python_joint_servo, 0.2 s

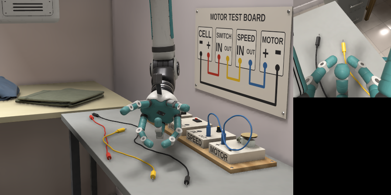R joints 20 70 106 -79 54 -39, 350 -316 72, -39 -71 -59, -26 70 -67, 92, tips 0 -124 124, 111 -36 129, 11 15 146, 12 -17 94, -17 -6 146. Torso joints 872. Base. Camera -40 -1259 383, 35 92 -20, 93 -36 -1
arm.servo_j([0.346, 1.223, 1.854, -1.372, 0.947, -0.673])
arm.gripper.move(0.092)
arm.move_thumb(0.000, -0.124, 0.124)
arm.move_index(0.111, -0.036, 0.129)
arm.move_middle(0.011, 0.015, 0.146)
arm.move_ring(0.012, -0.017, 0.094)
arm.move_little(-0.017, -0.006, 0.146)
torso.move(0.872)
base.move(0.000, 0.000, 0.000)

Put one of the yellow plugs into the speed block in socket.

arm.servo_j([0.340, 1.299, 1.817, -1.415, 0.998, -0.662])
arm.gripper.move(0.093)
arm.move_thumb(0.000, -0.125, 0.123)
arm.move_index(0.112, -0.036, 0.129)
arm.move_ring(0.012, -0.017, 0.093)
arm.move_little(-0.017, -0.005, 0.147)
